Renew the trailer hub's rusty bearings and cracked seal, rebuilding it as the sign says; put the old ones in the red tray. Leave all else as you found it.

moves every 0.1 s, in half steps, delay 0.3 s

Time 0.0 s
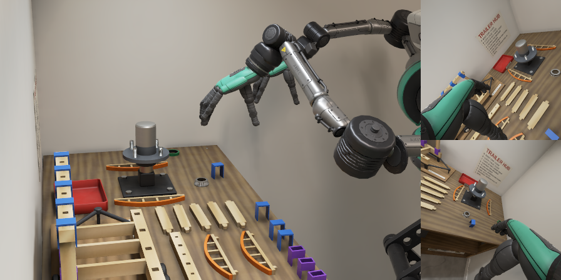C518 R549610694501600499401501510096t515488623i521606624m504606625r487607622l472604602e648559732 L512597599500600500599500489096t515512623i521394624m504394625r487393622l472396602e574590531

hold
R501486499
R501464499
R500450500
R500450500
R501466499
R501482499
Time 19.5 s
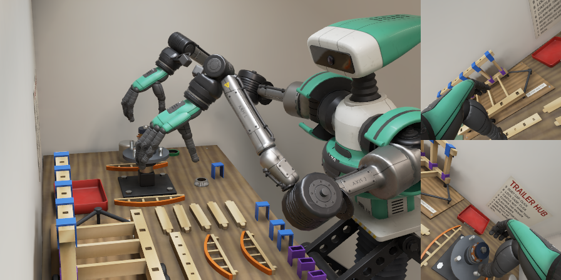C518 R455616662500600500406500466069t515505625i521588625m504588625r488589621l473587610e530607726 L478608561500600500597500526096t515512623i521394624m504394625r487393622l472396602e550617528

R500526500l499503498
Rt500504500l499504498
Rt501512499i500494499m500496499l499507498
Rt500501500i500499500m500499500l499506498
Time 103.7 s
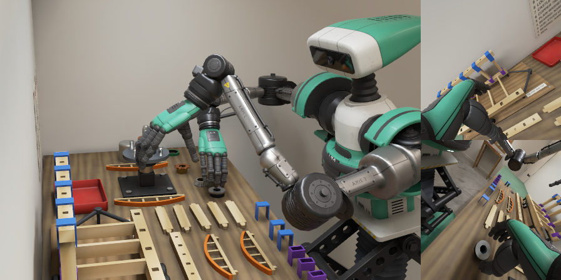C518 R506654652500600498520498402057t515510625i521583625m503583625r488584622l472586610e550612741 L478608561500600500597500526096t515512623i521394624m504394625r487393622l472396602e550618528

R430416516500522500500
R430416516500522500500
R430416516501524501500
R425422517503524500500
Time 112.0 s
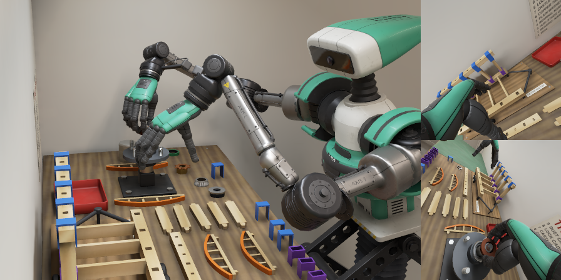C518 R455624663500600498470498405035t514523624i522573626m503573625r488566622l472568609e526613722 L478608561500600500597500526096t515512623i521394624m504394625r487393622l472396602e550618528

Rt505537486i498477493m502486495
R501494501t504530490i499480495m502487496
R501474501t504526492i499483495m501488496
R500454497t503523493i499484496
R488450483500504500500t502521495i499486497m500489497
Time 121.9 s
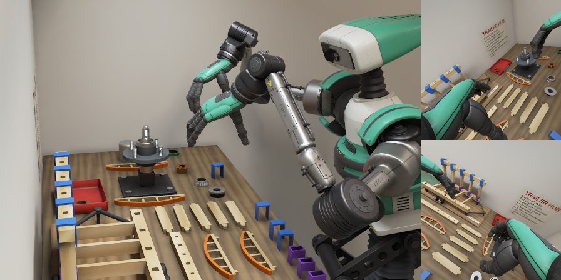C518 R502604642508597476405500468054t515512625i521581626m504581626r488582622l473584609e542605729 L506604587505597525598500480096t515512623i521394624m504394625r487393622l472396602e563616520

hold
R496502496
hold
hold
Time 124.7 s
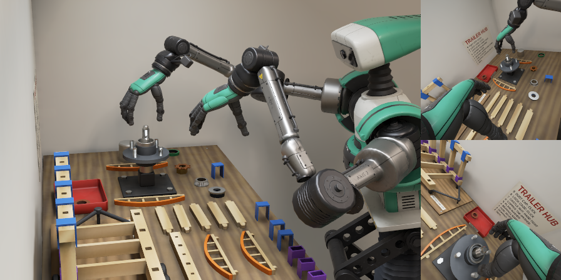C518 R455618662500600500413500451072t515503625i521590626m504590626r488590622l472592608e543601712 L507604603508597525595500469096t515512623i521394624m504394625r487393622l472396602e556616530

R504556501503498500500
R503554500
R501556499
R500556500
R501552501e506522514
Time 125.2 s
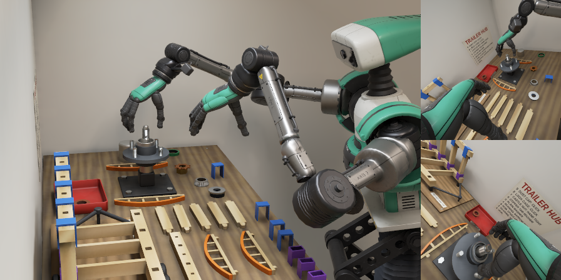C518 R455624662500600500413500451072t515503625i521590626m504590626r488590622l472592608e544605715 L507604603508597525595500469096t515512623i521394624m504394625r487393622l472396602e556617530

R501546499
R501526499
hold
hold
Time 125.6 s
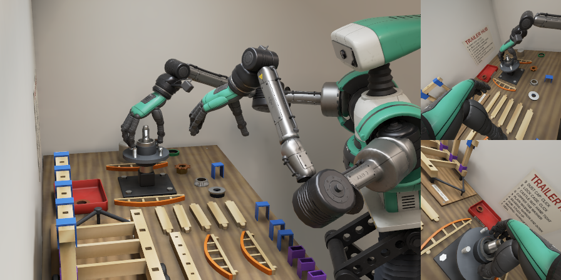C518 R455636662500600501413500450072t515503625i521590626m504590626r488590622l472592608e545611717 L507604603508597525595500469096t515512623i521394624m504394625r487393622l472396602e556617530

hold
Ri500499500m500497500r500497500l500497501
Rt500503500i500497500m500495500r500495500l500495501
hold
Ri500497500m500495500r500495500l500495500
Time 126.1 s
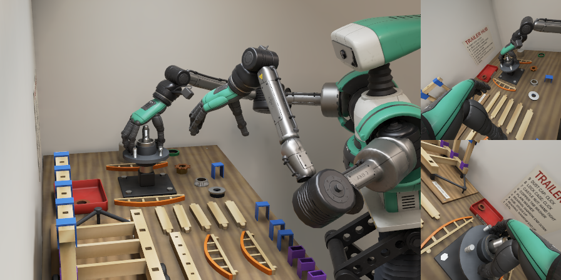C518 R455639662500600501413500450072t515503625i521590626m504590626r488590622l472592608e545613717 L507604603508597525595500469096t515512623i521394624m504394625r487393622l472396602e556616530

Rt500503500i500497500m500495500r500495500l500495500
Ri500497500m500495500r500495500l500495500
Rt500503500i500497500m500495500r500495500l500495500
Rt500503500i500497500m500495500r500495500l500501500
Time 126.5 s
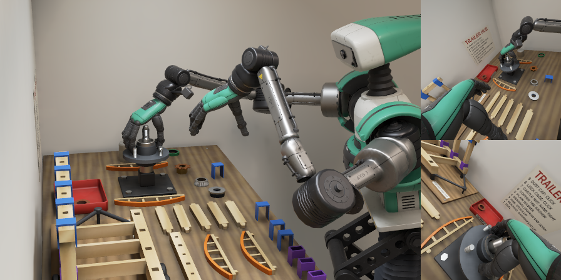C518 R455639662500600501413500450065t515506625i521587626m504585626r488585622l472586609e545613717 L507604603508597525595500469096t515512623i521394624m504394625r487393622l472396602e556616530

Rt500503500i500496500m500499500r500495500l500501500
Rt500503500i500496500r500495500
Rt500504500i500496500r500495500
Rt500504500i500495500r500495500
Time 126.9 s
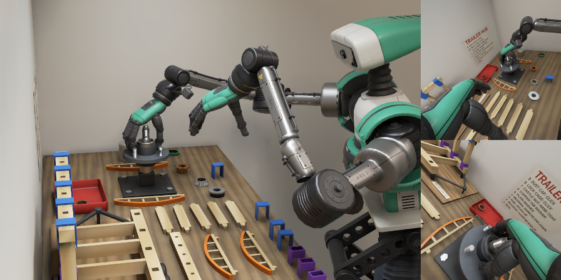C518 R455639662500600501413500450057t515509625i521583626m504579626r488578622l472583609e545612717 L506604603508597525595500469096t515512623i521394624m504394625r487393622l472396602e556616530

Rt500504500i500494500r500495500
Rt500501499i500499499r500501500
Rt502522496i499489498m500493498l500499500
Rt504542487i499478494m501487496l500498500
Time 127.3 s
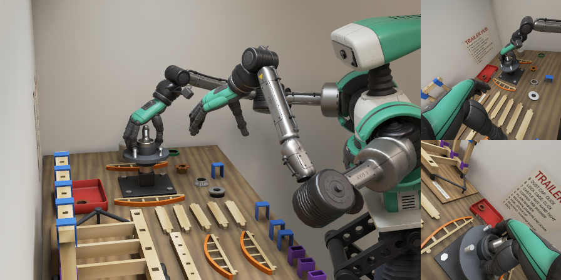C518 R455639662500600501413500450052t515512625i521579626m504580626r488572622l473583609e545612717 L507604603508597525595500469096t515512623i521394624m504394625r487393622l472396602e556616530

Rt506555477i499469491m501483495l500497500
R500488500t506553477l500496501
R500476500t506554476i499467490m501481495r500497500l500495501
R501466499
R501458499l500497500
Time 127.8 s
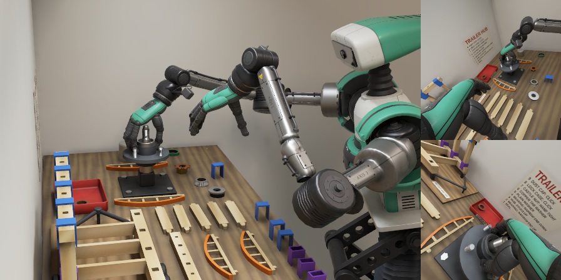C518 R455639662500600501413500450047t515516624i521577625m504579625r488573622l473583609e545613718 L507604603508597525595500469096t515512623i521394624m504394625r487393622l472396602e556617530

Rt505554475m501482495l500498500
R506462497
hold
hold
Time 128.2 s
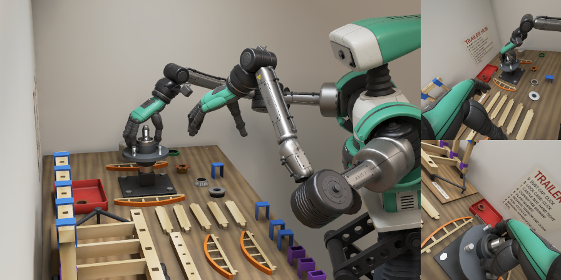C518 R455638662501600501413501450047t516516624i522577625m503578625r488571622l473582610e545611717 L506604603508597525595500469096t515512623i521394624m504394625r487393622l472396602e556617530

hold
hold
hold
hold
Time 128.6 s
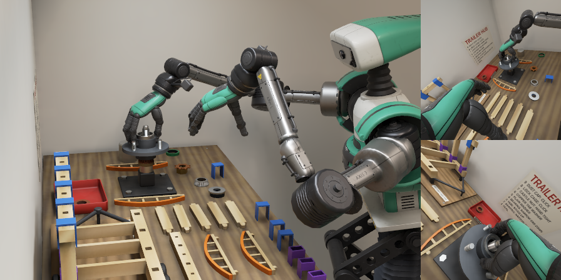C518 R455634662500600501413501450046t516517624i522578626m503578625r488571622l473582609e545610717 L506604603508597525595500469096t515512623i521394624m504394625r487393622l472396602e556616530

hold
R506484500
R508484500
hold
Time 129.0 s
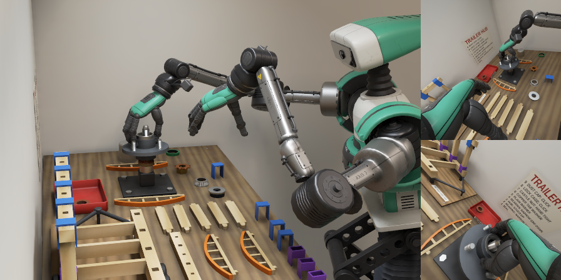C518 R455634662500600501413501450046t516517624i522578626m503578626r488571622l473582609e545610717 L506604603508597525595500469096t515512623i521394624m504394625r487393622l472396602e556616530

R506484500
hold
hold
R504462498
R506438500
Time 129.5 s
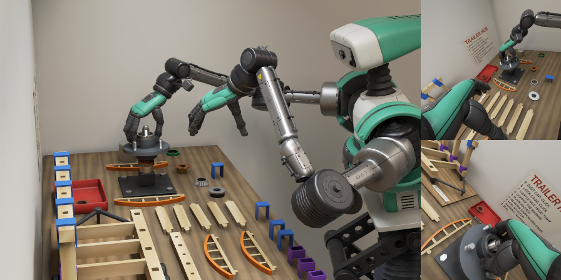C518 R455634662500600501413501450046t516517624i522578626m503578626r488571622l473582609e545610717 L506604603508597525595500469096t515512623i521394624m504394625r487393622l472396602e556616530

R506416497
R508416497
R507414498
R507416501
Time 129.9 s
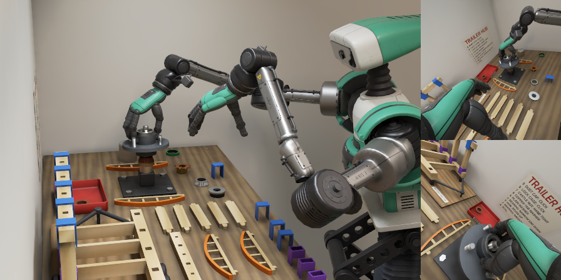C518 R455629662500600501413501450046t516517624i522578626m503578626r488571622l473582609e544608716 L506604603508597524595500469096t515512623i521394624m504394625r487393622l472396602e556616530

R513420507
R523428519499498501500
R539446540500494503500e515482542
R555466558501488501500
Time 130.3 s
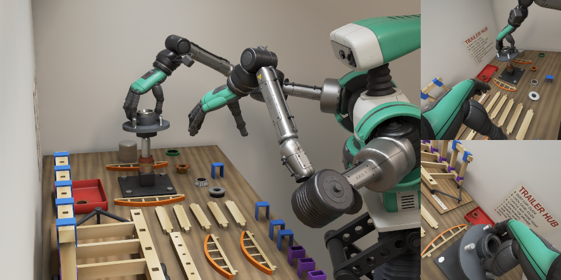C518 R455616662500600501413501450046t516517624i522578626m503578626r488570622l473582609e543600712 L506604603508597525595500469096t515512623i521394624m504394625r487393622l472396602e556616530

R565482571501486501500
R567490572501486501500
R565500571501486501500
R564514566501486501500
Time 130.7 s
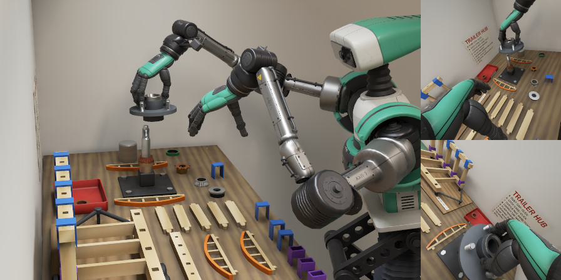C518 R461607669499600501415500447046t516517624i522578626m503578626r488570622l473582609e546598719 L506604603508597525595500469096t515512623i521394624m504394625r487393622l472396602e556617530

R559530559501486501500
R554544557501486501500
R549552553501486501500
R548554551501486501500e559530554
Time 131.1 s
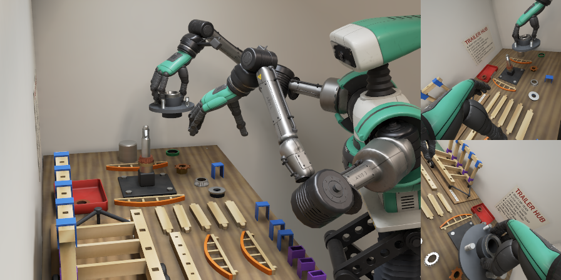C518 R473609683498600502421500439046t516517624i522578626m503578626r488570622l473582609e554604735 L506604603508597525595500469096t515512623i521394624m504394625r487393622l472396602e556617530

R549554550501484501500e563526549
R549552550503484500500e565522545
R549552550503486500500e563516541
R548552548501486501500e566514538
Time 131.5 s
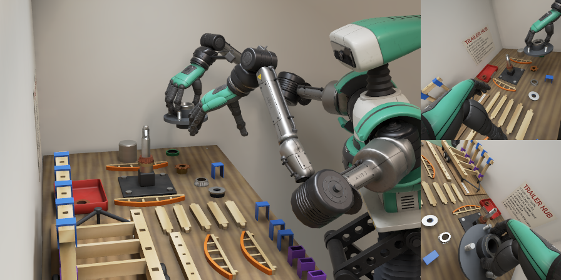C518 R483621694496600503427499431046t516517624i522578626m503578626r488570622l473582609e565612747 L506604603508597525595500469096t515512623i521394624m504394625r487393622l472396602e556617530

R545552548501486501500e569508535
R544550544501486501500e563502530
R538544536501490501500e553498523
R529534525500492500500e539498515
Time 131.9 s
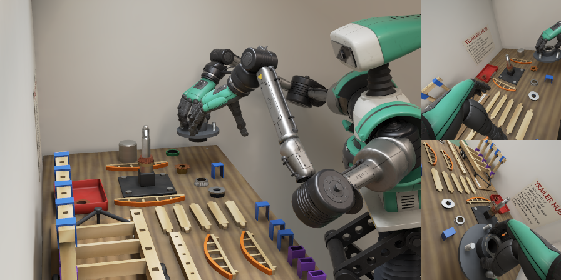C518 R491633703496600504434500425046t516517624i522578626m503578626r488570622l473582609e579616755 L506604603508597525595500469096t515512623i521394624m504394625r487393622l472396602e556617530

R516526515e523498508
R510526507
R504528501
R504528498
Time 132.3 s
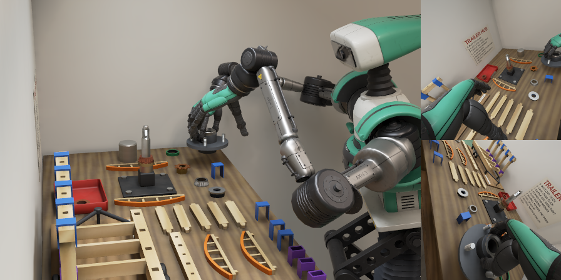C518 R498645712494600504440499420046t516517624i523578626m503578626r488570622l473581609e590617760 L506604603508597524595500469096t515512623i521394624m504394625r487393622l472396602e556616530

R503526500
R504524498501500501500
R503510500
hold
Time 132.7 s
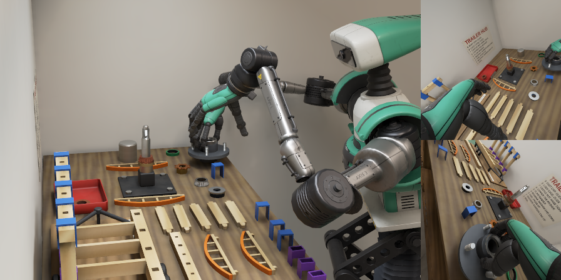C518 R500654713495600503441500419046t516517624i523578626m503578626r488570622l473581609e593618761 L506604603508597524595500469096t515512623i521394624m504394625r487393622l472396602e556617530

hold
hold
hold
hold
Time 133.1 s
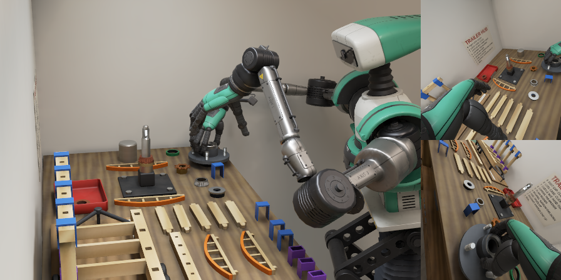C518 R500657713493600504441499419046t516517624i523578626m503578625r488570622l473582609e593618761 L507604603508597525595500469096t515512623i521394624m504394625r487393622l472396602e556616530

Lt505497501i500497499m500499500
Lt534476501i501487494m500492499r500497499
Lt557446489i503478488m500478495r499488496l498496497
Lt553420469i505468477m500465486r497476488l494493495
Lt515412454i505475479m500468484r496473484l491487489
Lt485433461i503485486m500480486r497481487l490484486
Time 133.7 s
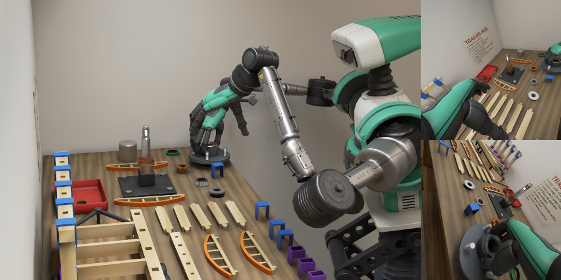C518 R500657713493600504441499419046t516517624i523578626m503578625r488570622l473582609e594618761 L507604603508597525595500469096t525507625i521390623m504392625r487393621l472396602e556617530

Lm500490491r498488490l494489489
Lt488488494i500501500
Li499516510m501508505r500501500l499499499
Lt502503503i497540512m501533515r501519511l501507504
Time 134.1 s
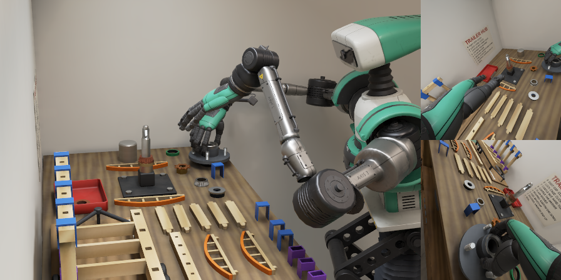C518 R500657713493600504441499419046t516517624i523578626m503578625r488570622l473581609e594618761 L507604603508597525595500469038t572410582i526361602m504354609r484364606l464385595e556617530

R499504499 Lt503504503i497550503m501554510r503543512l504526509
Lt502503502i498538494m500550500r503550502l506542504
Lt503502500m500530494r502541493l505539495
Lt504502500i500506497r501521492
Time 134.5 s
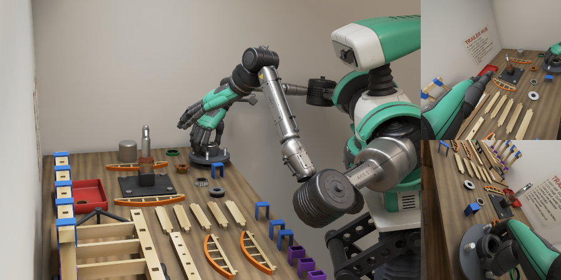C518 R500657713493600504441499419046t516517624i523578626m503578625r488570622l473581609e594618761 L507604603508597525595500469013t560399576i525379613m505363614r484365606l462383592e556617530

Lt503503501i500504497m500506497
Lt501502502l501502498
R499512499t501530492i498483497m501491498 Lm500502498
Rt500499500i500499500m500499500l500500501
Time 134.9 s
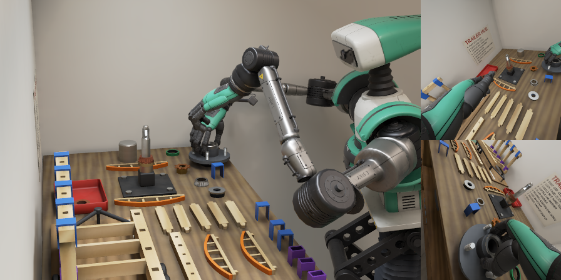C518 R500657713493600504441499419046t516517624i523578626m503578625r488570622l473581609e594618761 L507604603508597525595500469000t563402578i523417607m505413614r487420607l468429593e556617530

R500510500i500501500m500501500r500501500l500501500
R499508501t500499500i500502500m500502500r500502500l500502500
Rt500500499i500503500m500503500r500503500l500503500
R501504501t500499500i500503500m500503500r500504500l500503500
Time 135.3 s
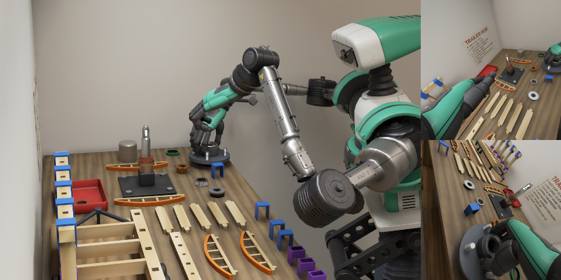C518 R500657713493600504441499419048t516516624i522579626m503578625r488570622l473582609e594618761 L507604603508597525595500469000t564404580i523420605m505416611r487422606l469431591e556616530

Rt499492500i499509500m500508500r500511500l500504500
R501502499t499487500i499516500m501512500r500516500l499511497
R501490499t499490500i498518499
R501470499t499496500i498513498m501504500l500505498
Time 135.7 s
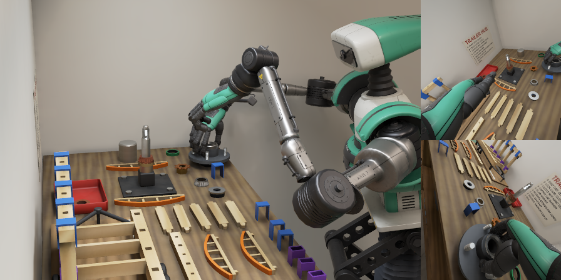C518 R500657713493600504441499419053t517513624i523580626m503581625r488574622l473585610e593618761 L507604603508597525595500469000t564404580i523420605m505416611r487422606l469431591e556617530

R500448500t499501500i499501499m500498500l500499500
R503436500i500493500l500497501
R501436501t500502500i501491501m500498500l500497501
R500446500i501493501l500497501
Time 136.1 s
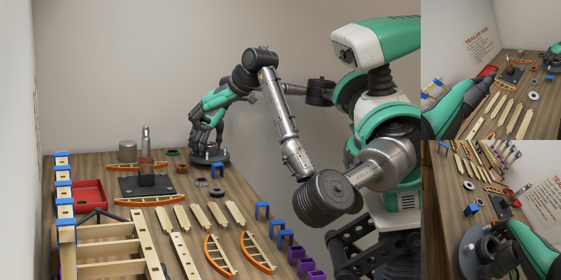C518 R500655713494600504441500419079t515502624i521599625m504592626r488589622l472595607e593618761 L506604603508597525595500469000t564404580i523420605m505416611r487422606l469431591e556617530

R500464500l500498501
Rl500500501
hold
hold
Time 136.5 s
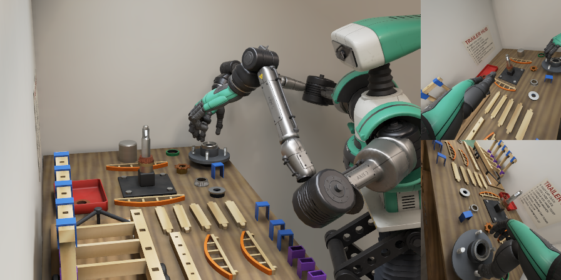C518 R500644714494600504441500419072t515504624i521592625m504590626r488589622l472592608e591616761 L507604603508597525595500469000t564404580i523420605m505416611r487422606l469431591e556616530

hold
hold
R499500499
R497502500
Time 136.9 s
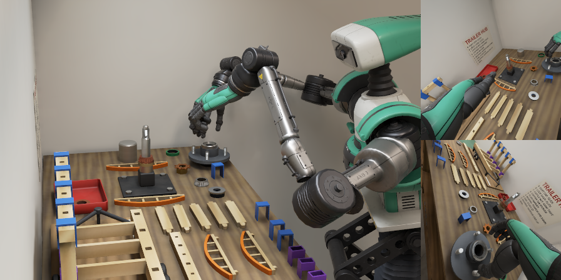C518 R500641713494600504441500419070t515504624i521589626m504590626r488589622l473590609e590616760 L507604603508597525595500469000t564404580i523420605m505416611r487422606l469431591e556617530

R497502500
hold
hold
hold
Rt506503501i500504499m500501500
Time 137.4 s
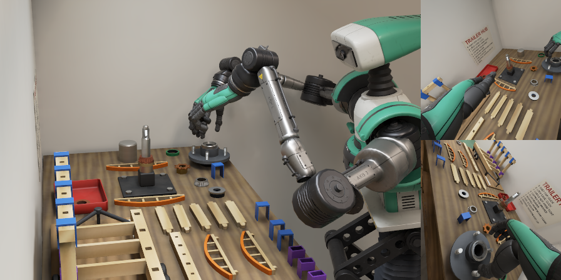C518 R499641713494600504441500419070t515504624i521589626m504590626r488589622l473590609e590616760 L507604603508597525595500469000t564404580i523420605m505416611r487422606l469431591e556617530

Rt532520499i501519496m500513501r499506500l499503499
Rt553546486i503533489m500529499r499515498l496510496
Rt549568468i504543478m501546488r497538490l493518491
Rt516576455i504533478m501548477r496542483l490526482
Rt488559461i503519484r497531483l491524480
Rt483530480m500512490r498517486l494515487
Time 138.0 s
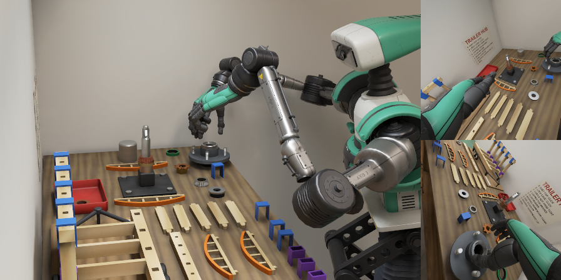C518 R499641713494600504441500419068t547522623i522608622m504603627r487596622l472592608e590616760 L507604603508597525595500469000t564404580i523420605m505416611r487422606l469431591e556617530

Rt490509495i500498501m500500499r499509492l497508492
Ri498480512m500487509r499500500
Rt502497502i497457513m500465514r501478512l501491506
Rt503496503i497450503m500448507r503453513l505470511
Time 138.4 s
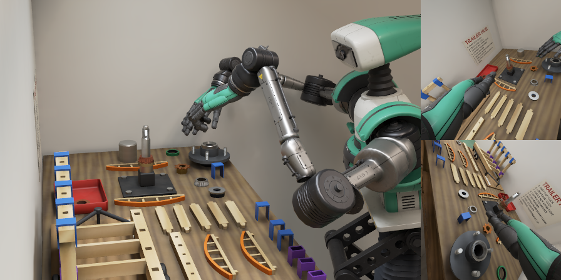C518 R499641713494600504441500419030t562600576i527641600m504650605r483638603l462618591e590616760 L507604603508597525595500469000t564404580i523420605m505416611r487422606l469431591e556617530

Rt505495503i498461493m500453499r503449504l507455505
Rt504498501m500470492r502462495l505462497
Rr501482494
Rt500499500r501492496
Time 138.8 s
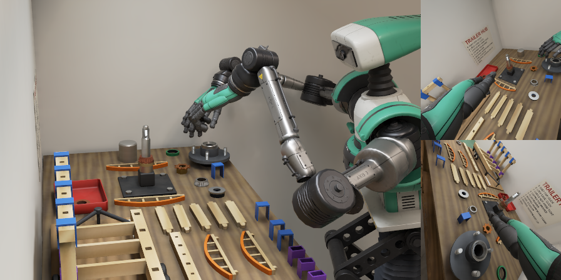C518 R499641713494600504441500419000t561599578i524599613m505614619r484618613l463609596e590616760 L507604603508597525595500469000t564404580i523420605m505416611r487422606l469431591e556617530

Rl501497497
R493496496496508496500 L490502507504492496500
R483490489490520490500l500498498 L475504518510480490500
R474486484488530486500 L463508528514470486500
